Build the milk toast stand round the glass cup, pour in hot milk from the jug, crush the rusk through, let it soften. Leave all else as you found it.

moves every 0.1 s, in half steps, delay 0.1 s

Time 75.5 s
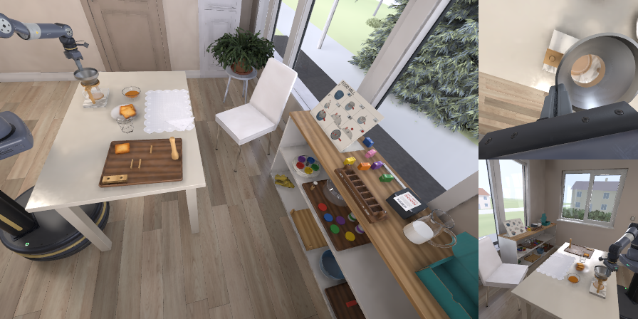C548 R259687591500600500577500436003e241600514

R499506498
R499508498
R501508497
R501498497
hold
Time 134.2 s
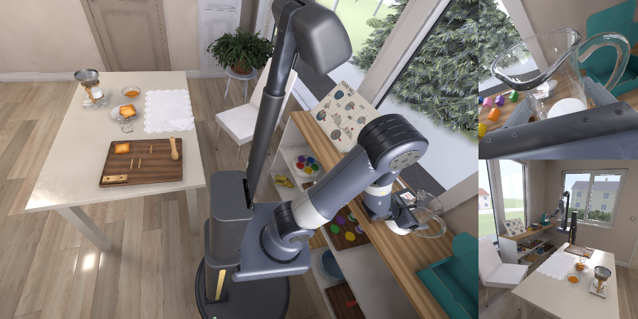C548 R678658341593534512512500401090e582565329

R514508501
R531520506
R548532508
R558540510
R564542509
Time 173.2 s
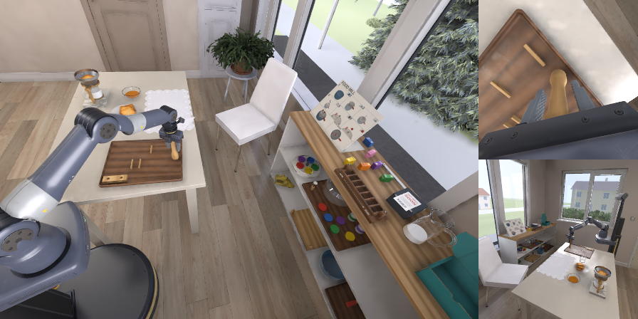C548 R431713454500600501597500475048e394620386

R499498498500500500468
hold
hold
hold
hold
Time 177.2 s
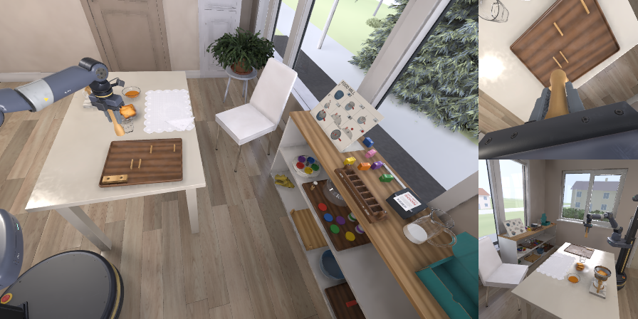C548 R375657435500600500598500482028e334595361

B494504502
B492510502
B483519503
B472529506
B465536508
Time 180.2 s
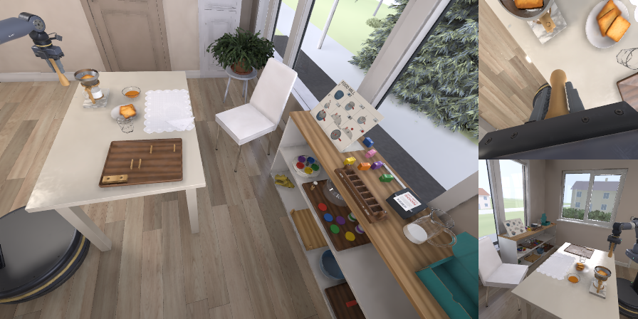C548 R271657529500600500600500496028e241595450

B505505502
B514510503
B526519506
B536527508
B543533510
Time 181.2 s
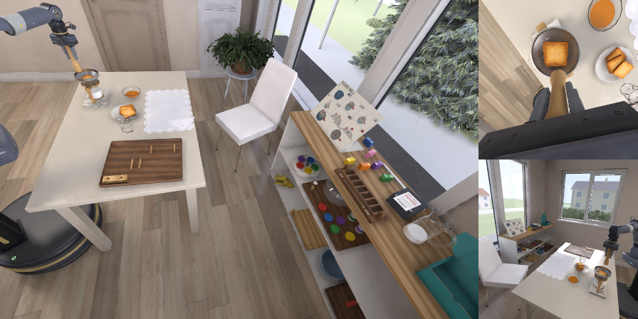C548 R270658571500600500600500501028e243595488

hold
hold
hold
hold
hold
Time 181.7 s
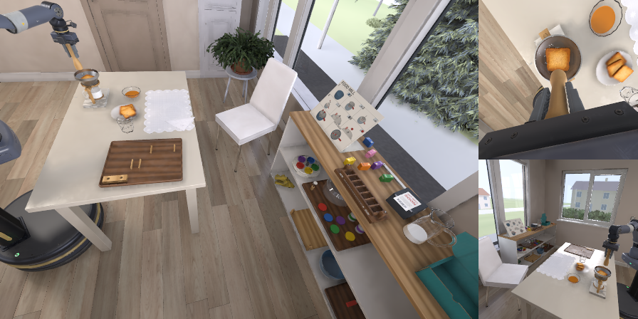C548 R269657574500600500600500501028e243595493

hold
hold
R504504512
R507512526
R509528529
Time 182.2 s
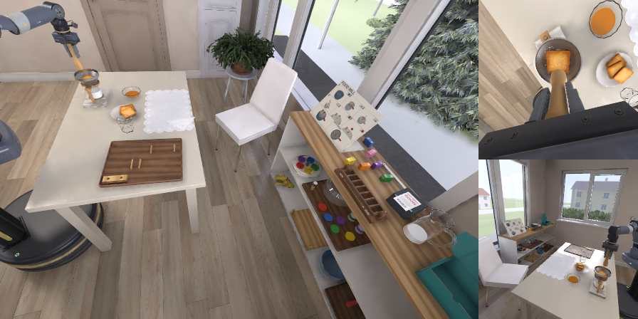C548 R270658576500600500600500501028e244597494

R509536525
R505540513
R502540504
R499534498
R498530496
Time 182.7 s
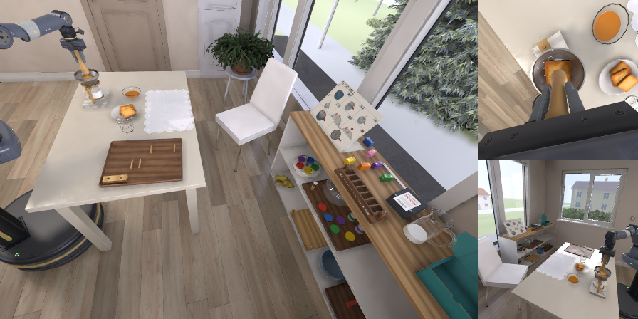C548 R271669581500600500600500501028e245606500

R500518496
hold
hold
hold
R499498498
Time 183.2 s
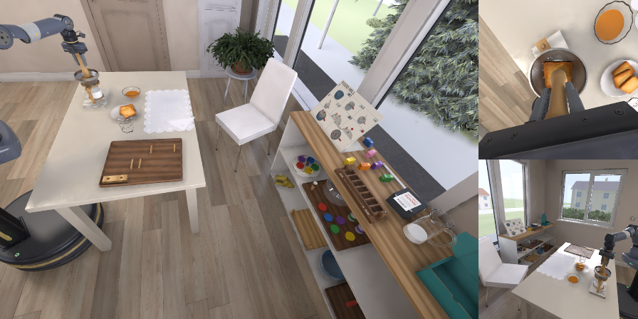C548 R271672581500600500600500501028e245606500

R499500498
R499502498
R501504497
R501506497
R500506496
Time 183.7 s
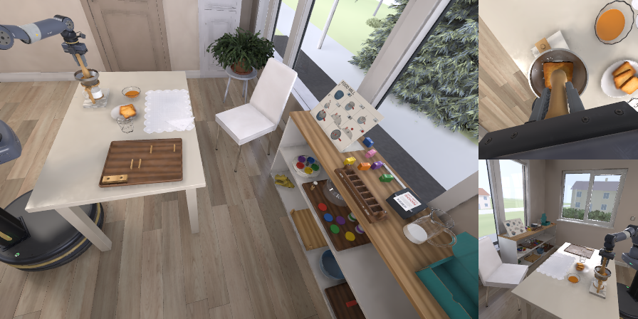C548 R271674581500600500600500501028e245607501

R498506496
R499508498
R501510497
R501514497
R500518496
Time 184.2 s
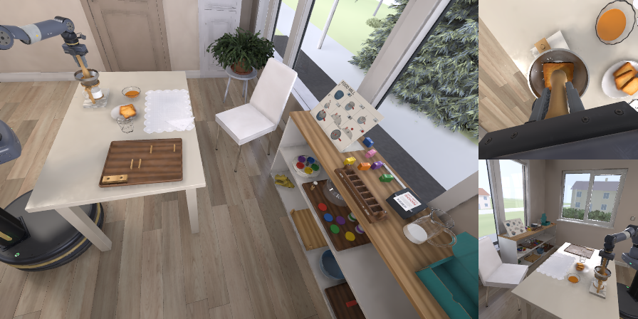C548 R271675581500600501600500501028e245607501

R501524497
R501514497
R498506496
R498506496
R501508497
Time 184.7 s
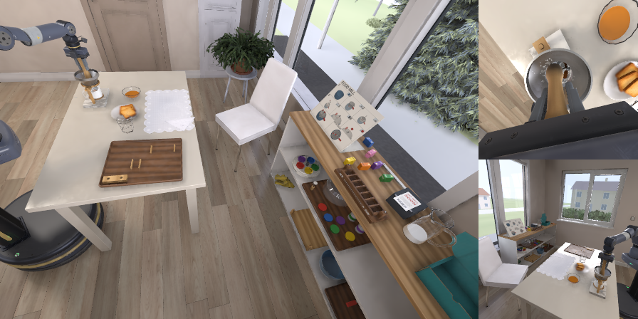C548 R271680581500600500600500501028e245608501

R501508497
R501508497
R501508497
R500508496
R500506496
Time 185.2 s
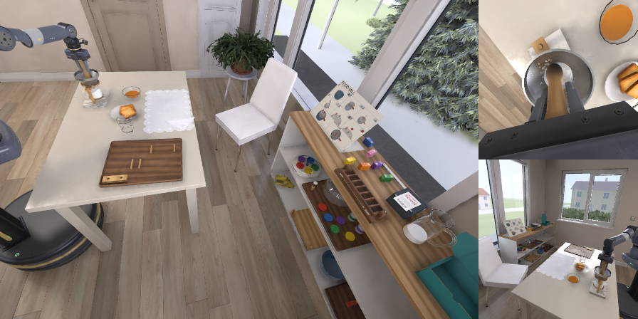C548 R271683581500600500600500501028e246608501

R499500498
hold
hold
hold
hold
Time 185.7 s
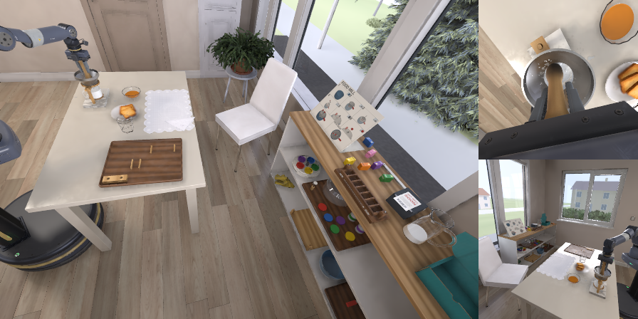C548 R271683581500600500600500501028e246608501

hold
hold
hold
hold
hold
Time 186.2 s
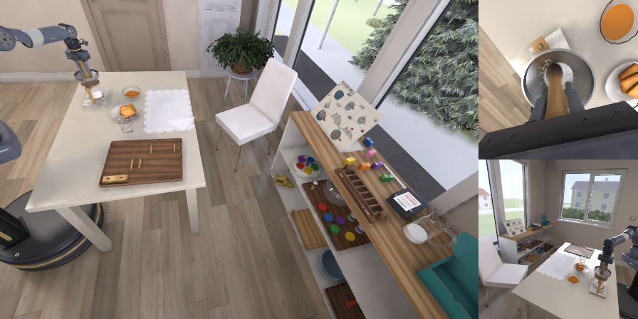C548 R271683581500600500600500501028e246608502

hold
hold
hold
hold
hold
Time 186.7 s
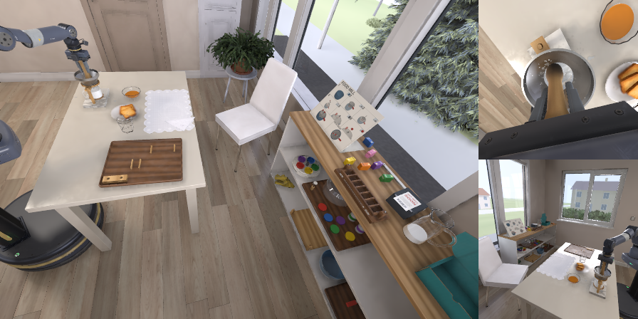C548 R271683581500600500600500501028e246608502

hold
hold
hold
hold
hold
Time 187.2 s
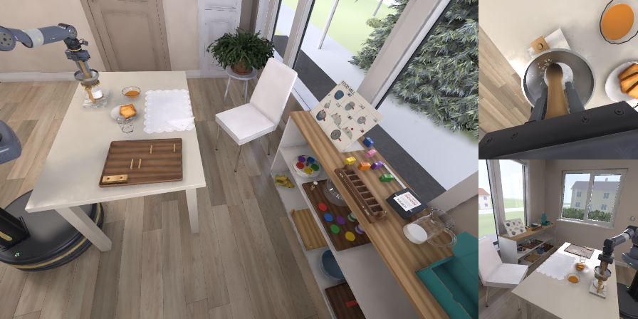C548 R271683581500600500600500501028e246608502

hold
hold
hold
hold
hold
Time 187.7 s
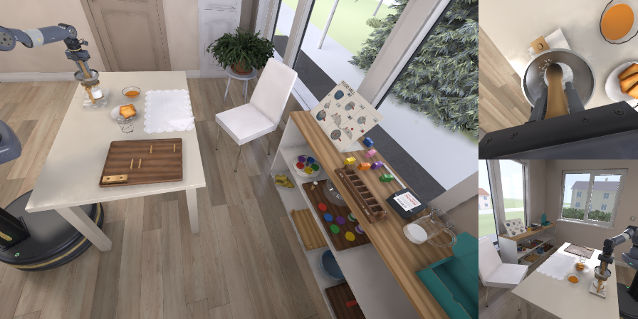C548 R271683581500600500600500501028e246608502

hold
hold
hold
hold
hold
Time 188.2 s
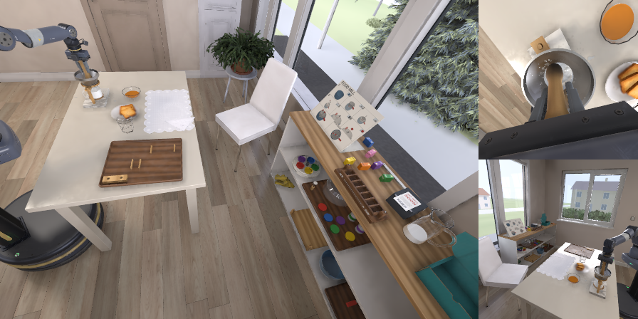C548 R271683581500600500600500501028e246608502

hold
hold
hold
hold
hold
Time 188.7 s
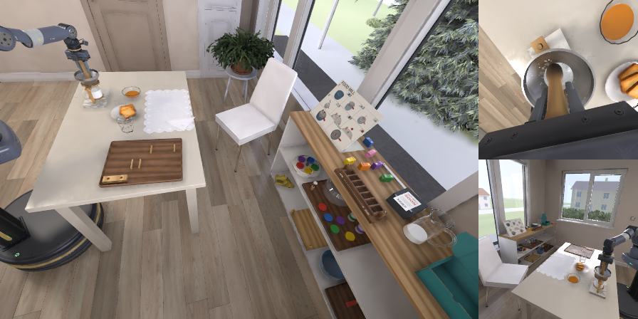C548 R271683581500600500600500501028e246608502

hold
hold
hold
hold
hold
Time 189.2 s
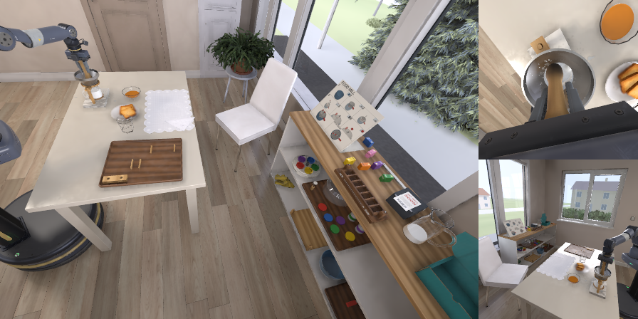C548 R271683581500600500600500501028e246608502

R501478497
R501458497
R501444497
R501442497
R499440498
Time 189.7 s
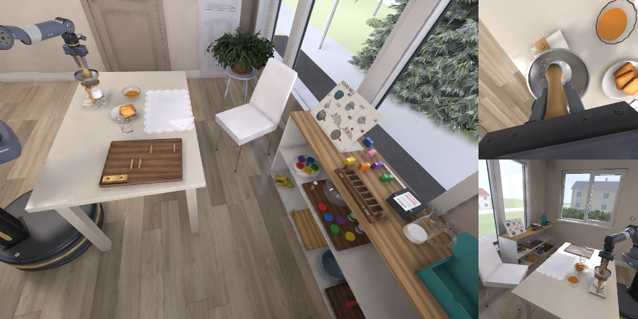C548 R271674581500600501600500501028e245607501

R498442496
R493444495
R484448491
R460458481
R442468472
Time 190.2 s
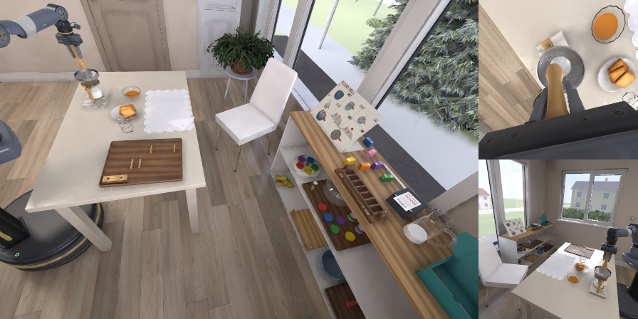C548 R268660580500600501600500501028e244604499

R445480473
R459490479
R477496487
R492498493
hold
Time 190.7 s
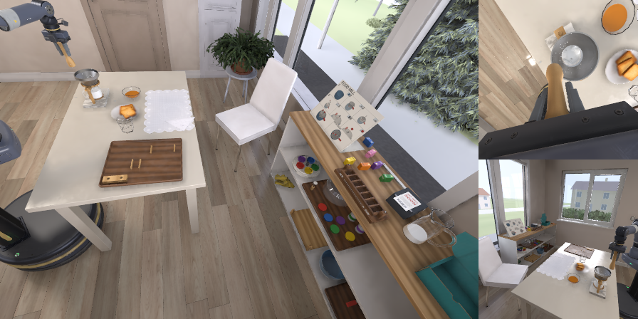C548 R257657575500600500600500501028e237593493

hold
hold
hold
B497499499
B489494498
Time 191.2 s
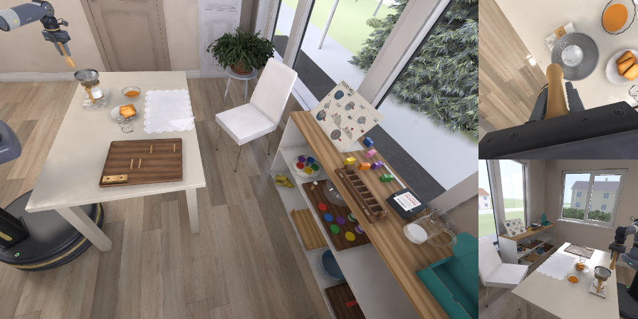C548 R257657575500600500600500501028e237593493

B478487495
B466480493
B456476491
B451473490
B449472489
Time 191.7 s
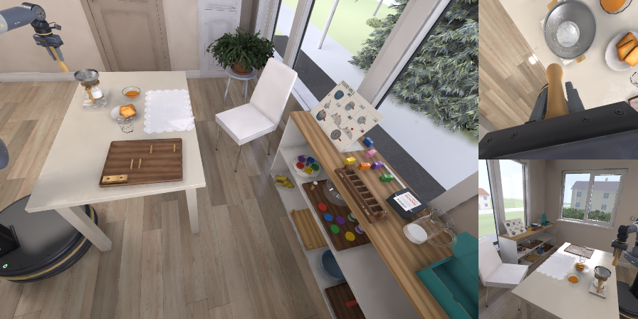C548 R256656551500600500600500498028e233593469

B450472489
B453474490
B460478491
B470483493
B483490496
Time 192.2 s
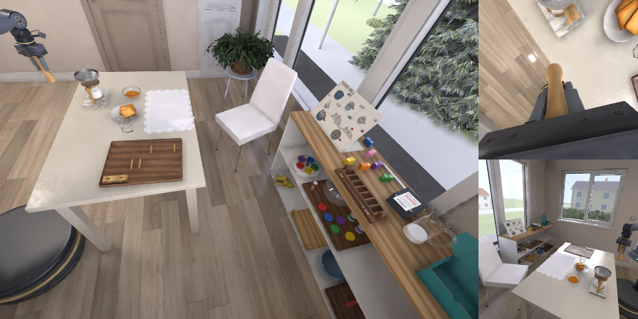C548 R253656524500600501600500495028e228593443

B494495499
B499492499
B498482498
B495470496
B492459494
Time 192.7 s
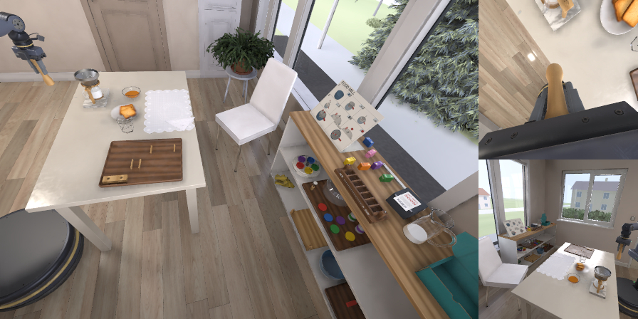C548 R258657516500600500600500494028e232593435

B490450493
B489445493
B489440492
B489438491
B489437491
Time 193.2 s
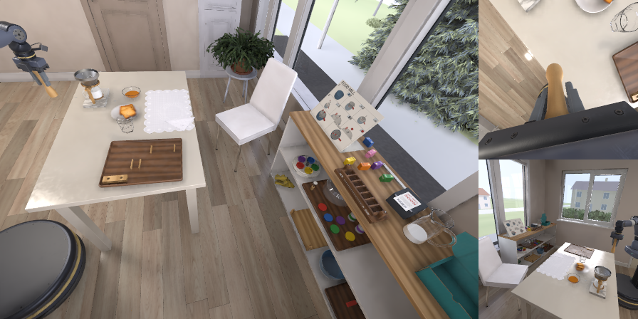C548 R276656490500600500600500491028e246593413

B489439492
B489443492
B491450493
B493458494
B494468496
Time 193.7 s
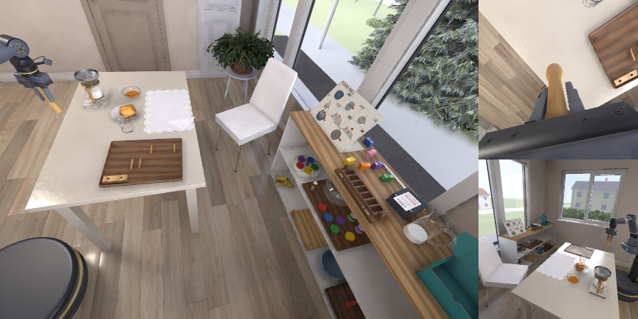C548 R296656460500600501599500488028e265593383

B496479497
B498490499
B503495499
B511491498
B519482496
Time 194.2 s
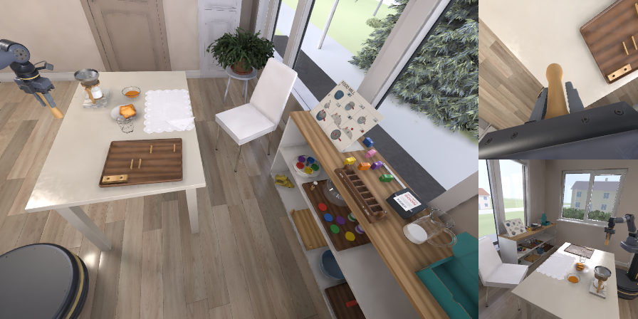C548 R302656453500600500599500487028e271593374

B527473494
B534466492
B539462492
B543458491
B545456490
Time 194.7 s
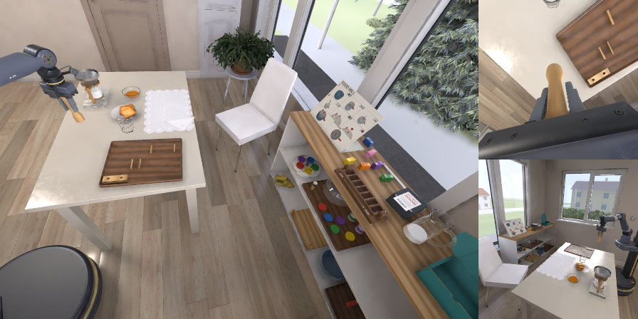C548 R335657447500600500599500484028e302593369

B545456490
B544457491
B541459491
B537463492
B531470493
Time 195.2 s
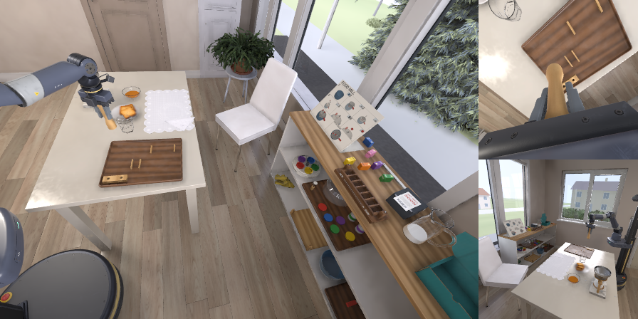C548 R373657439500600500598500481028e336593362

B524477495
B515485496
B507493498
B508498498
B519497497
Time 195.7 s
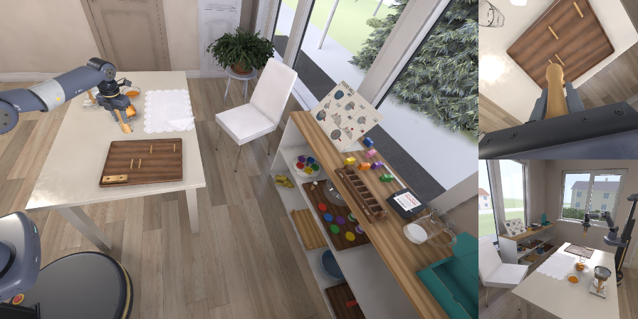C548 R385656436500600501598500480028e348593360

B534494494
B546491491
B553490490
B554490490
B549491491
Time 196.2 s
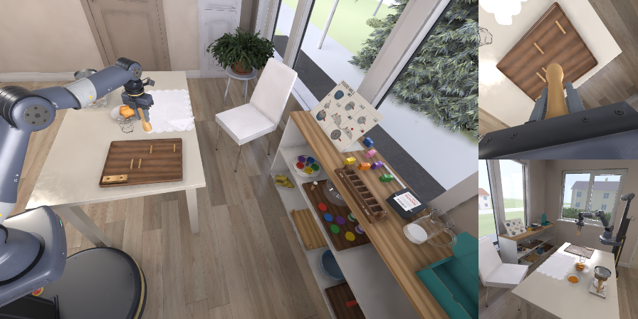C548 R410657443500600500597500477028e367593367

B539492492
B525495495
B510498498
hold
hold
